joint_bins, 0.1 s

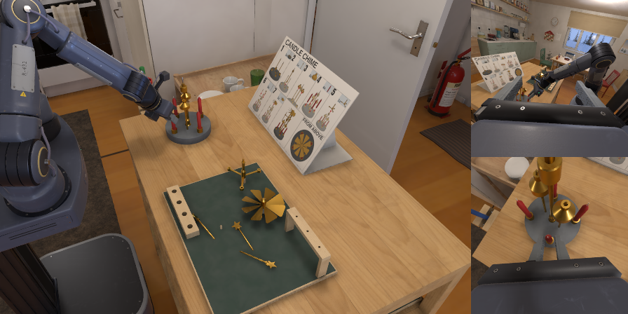R joints -71 66 -56 111 -82 -28 -83, 481 19 93, 46 29 -84, 54 -84 0, 22. L joints -41 -33 -68 101 37 93 92, 286 295 459, 35 -93 -9, -92 -36 13, 110. Torso joints 577. Base. Camera 260 -1010 827, 30 68 -66, 91 -42 -1

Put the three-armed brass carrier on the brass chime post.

127 126 127 129 126 128 129 50 128 128 128 128 128 128 128 255 128 128 128 128
